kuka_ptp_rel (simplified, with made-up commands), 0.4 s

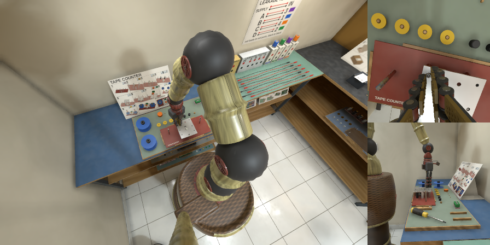R joints 3 5 41 109 0 25 168, 457 -18 900, 0 0 -100, 17 -99 0, 8. Torso joints 254. Camera 35 160 1728, 43 -23 -87, -47 -88 0

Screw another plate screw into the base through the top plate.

GRIP(13.8)
